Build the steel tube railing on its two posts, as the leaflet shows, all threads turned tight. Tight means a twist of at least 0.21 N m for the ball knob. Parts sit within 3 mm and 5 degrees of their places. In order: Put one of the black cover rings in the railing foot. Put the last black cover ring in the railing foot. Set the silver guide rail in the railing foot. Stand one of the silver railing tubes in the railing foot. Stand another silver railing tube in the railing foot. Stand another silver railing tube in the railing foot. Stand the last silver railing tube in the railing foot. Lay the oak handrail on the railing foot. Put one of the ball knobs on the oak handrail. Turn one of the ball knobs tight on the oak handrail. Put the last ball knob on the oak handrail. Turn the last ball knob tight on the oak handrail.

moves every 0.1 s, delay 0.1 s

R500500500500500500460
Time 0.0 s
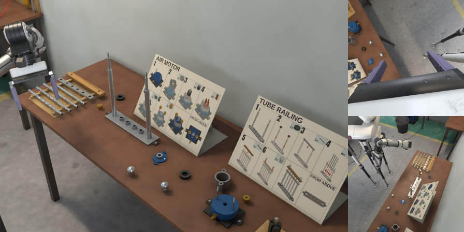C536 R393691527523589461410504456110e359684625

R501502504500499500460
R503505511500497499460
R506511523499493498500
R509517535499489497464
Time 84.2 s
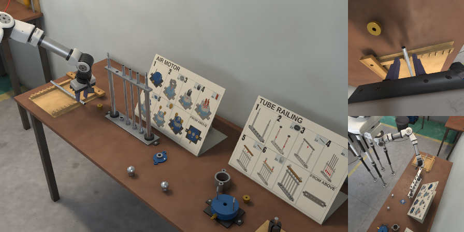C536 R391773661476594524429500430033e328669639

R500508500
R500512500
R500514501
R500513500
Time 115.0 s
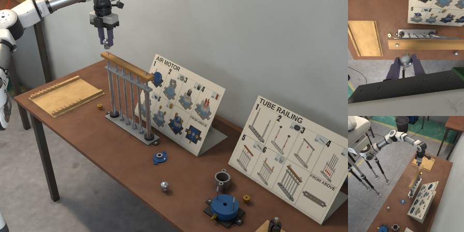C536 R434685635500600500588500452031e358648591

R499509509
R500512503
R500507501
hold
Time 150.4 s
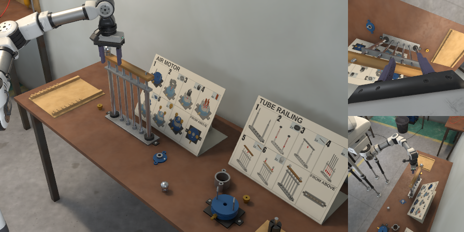C536 R441701610499600501404499526058e354661596

R521524458500494501500
R523525459500494500500
R523526460499493500500
R523527460499493500500
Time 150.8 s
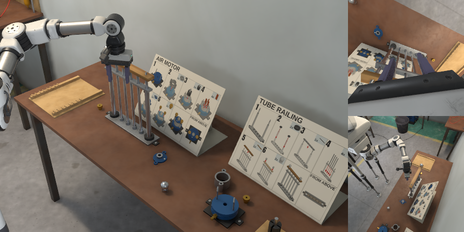C536 R450711591499600501402499518058e361663596

R524527460500493500500
R524526460500493499500
R524526461500493499500
R524526461500494500500
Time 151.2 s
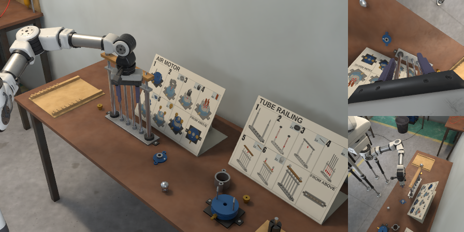C536 R460722574499600500400499507058e373666596

R524526460500493500500
R524526460499493500500
R524526461499493500500
R525527461500493499500
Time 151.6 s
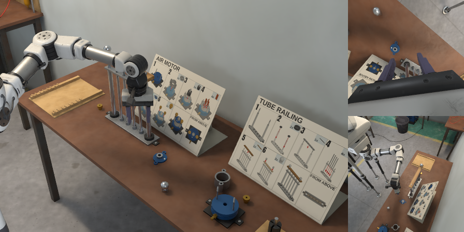C536 R471734556499600500400499497058e388670593

R524527460500493499500
R524526460500493499500
R524526460500493500500
R524526461500493500500e535517478
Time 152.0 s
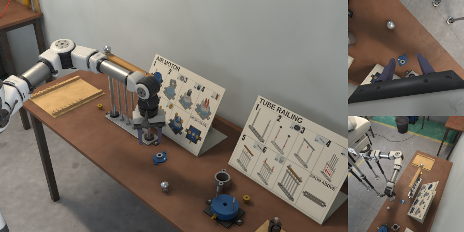C536 R481746539499600500401499486058e404675586

R523527462500494500500e534519476
R520528468500495499500e527519479
R515530476500496499500
R508533487
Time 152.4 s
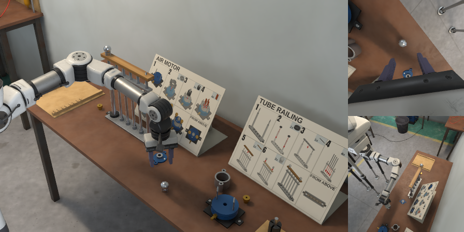C536 R490757523499600501403499477058e418683576

R504532495500499499500
R501524499
R500514500
R500507500
